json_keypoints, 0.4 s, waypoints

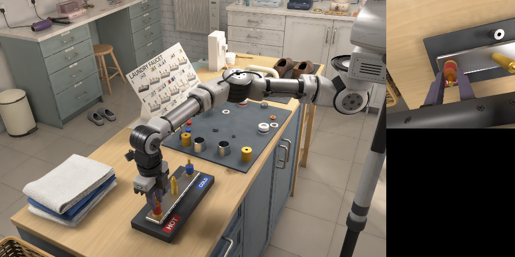R 632 535 100, 0 -1 -100, 6 -100 1, 24. Base. Camera 106 1108 838, 46 -70 -54, -85 -52 -5
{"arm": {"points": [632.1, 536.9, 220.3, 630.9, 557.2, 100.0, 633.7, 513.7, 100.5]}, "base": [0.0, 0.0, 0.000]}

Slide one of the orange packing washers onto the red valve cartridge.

{"arm": {"points": [632.5, 537.0, 220.0, 630.3, 563.7, 99.7, 634.2, 507.2, 100.4]}, "base": [-0.5, 0.0, -0.001]}
